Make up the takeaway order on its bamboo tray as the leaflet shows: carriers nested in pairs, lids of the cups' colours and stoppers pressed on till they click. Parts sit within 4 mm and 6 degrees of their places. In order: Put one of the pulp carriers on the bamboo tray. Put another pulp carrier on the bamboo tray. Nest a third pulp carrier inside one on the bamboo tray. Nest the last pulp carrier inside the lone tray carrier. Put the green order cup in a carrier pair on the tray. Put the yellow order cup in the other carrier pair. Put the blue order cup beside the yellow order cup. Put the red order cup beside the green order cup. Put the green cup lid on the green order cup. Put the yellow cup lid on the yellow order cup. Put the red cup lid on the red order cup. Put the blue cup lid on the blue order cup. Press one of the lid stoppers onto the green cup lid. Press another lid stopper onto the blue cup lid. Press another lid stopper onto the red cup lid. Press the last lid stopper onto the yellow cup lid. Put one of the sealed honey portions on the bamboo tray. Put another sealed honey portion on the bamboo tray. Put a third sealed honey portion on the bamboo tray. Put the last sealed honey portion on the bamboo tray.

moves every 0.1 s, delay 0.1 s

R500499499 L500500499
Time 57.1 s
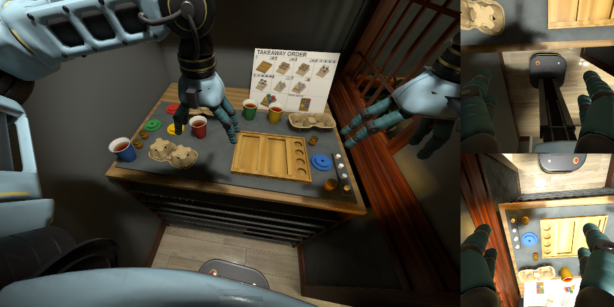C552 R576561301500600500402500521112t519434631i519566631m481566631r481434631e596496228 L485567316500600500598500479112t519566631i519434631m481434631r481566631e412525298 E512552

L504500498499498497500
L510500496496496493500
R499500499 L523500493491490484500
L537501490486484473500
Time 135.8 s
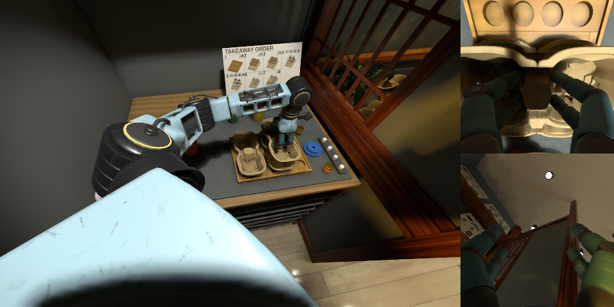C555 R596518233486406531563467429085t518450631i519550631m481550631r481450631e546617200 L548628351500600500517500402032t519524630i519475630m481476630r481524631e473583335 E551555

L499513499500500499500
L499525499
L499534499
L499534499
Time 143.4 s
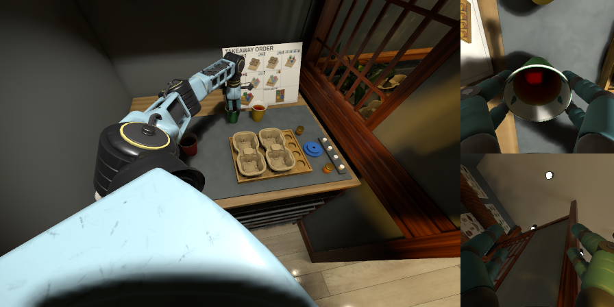C555 R596518233486406532563467429085t518450631i519550631m481550631r481450631e546617200 L501635407500600500516500401057t519537631i519463631m481463631r481537631e463573340 E551555

hold
L500492498
L500485496
L501472491
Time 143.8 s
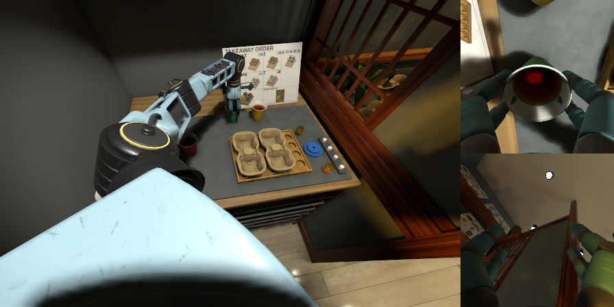C555 R596518233486406532563467429085t518450631i519550631m481550631r481450631e546617200 L501634406500600500515500401057t519537631i519463631m481463631r481537631e463573340 E551555

L503461484e480489502
L507455467
L511456450500499500500
L514465434
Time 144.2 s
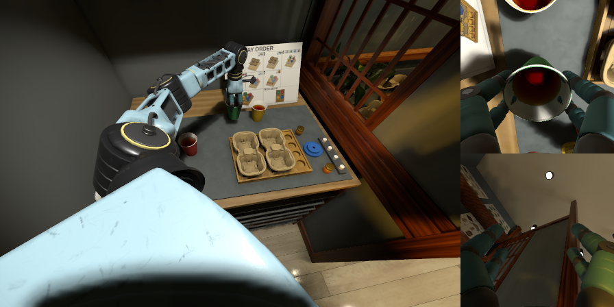C555 R596518233486406531563467429085t518450631i519550631m481550631r481450631e546617200 L504621399500600501516501401057t519537631i519463631m481463631r481537631e453570340 E551555

L516475424
L518484419
L519490417
L520492416498499501500
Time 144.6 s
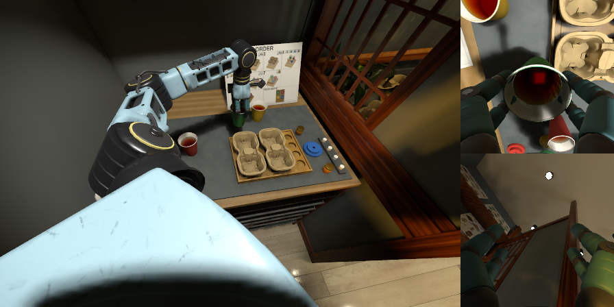C555 R596518233486406531563467429085t518450631i519550631m481550631r481450631e547617200 L510615376500600502516502401057t519537631i519463631m481463631r481537631e442568338 E551555

L519493416
L519493416498499500500
L518495418
L517499426e511511501
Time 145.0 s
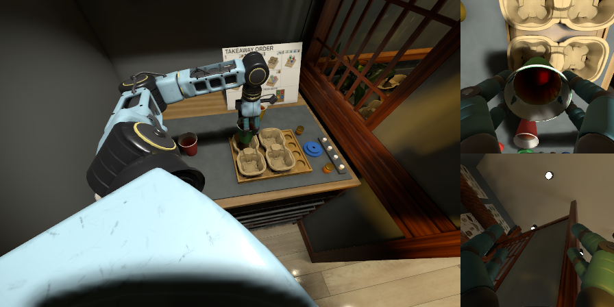C555 R596518233486406531563467429085t518450631i519550631m481550631r481450631e546617200 L516613350500600502517502401057t519537631i519463631m481463631r481537631e441569337 E551555

L515505437
L510510455
L506512471
L503509485
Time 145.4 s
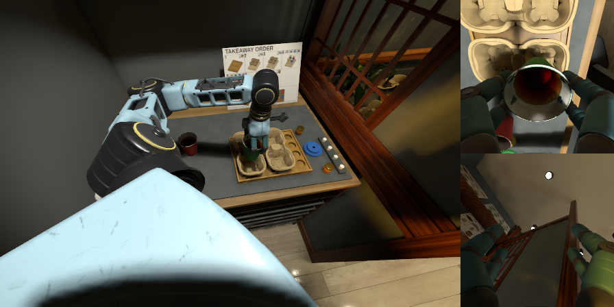C555 R596518233486406531563467429085t518450631i519550631m481550631r481450631e546617200 L520616334500600501517501402057t519537631i519463631m481463631r481537631e444572337 E551555

hold
hold
hold
hold
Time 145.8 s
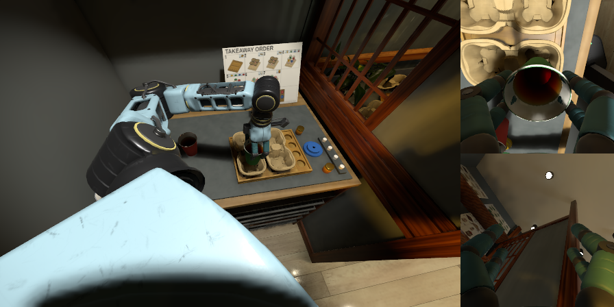C555 R596517233486406532563467429085t518450631i519550631m481550631r481450631e546617200 L520617332500600500517500401057t519537631i519463631m481463631r481537631e445573337 E551555

hold
hold
L499500499
L499500500
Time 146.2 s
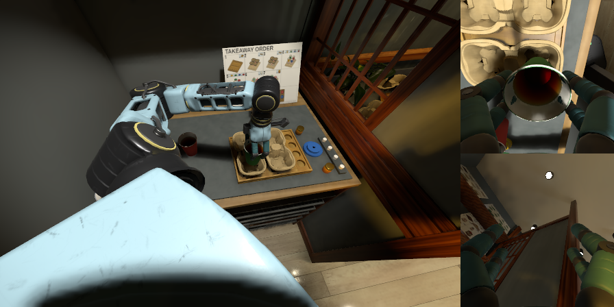C555 R596517233486406532563467429085t518450631i519550631m481550631r481450631e546617200 L520617332500600500517500402057t519537631i519463631m481463631r481537631e445573337 E551555

hold
hold
hold
L499505498
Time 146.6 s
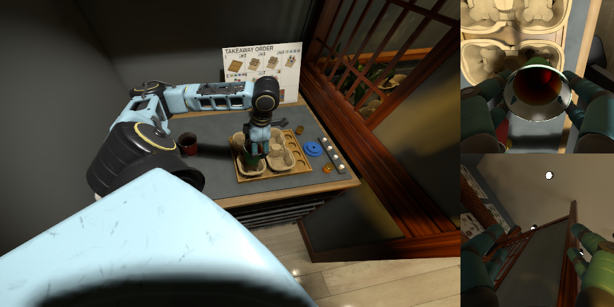C555 R596517233486406532563467429085t518450631i519550631m481550631r481450631e546617200 L520618333500600500517500402057t519537631i519463631m481463631r481537631e445573337 E551555

L498512498
L498523498500499500500
L499531499
L499531498
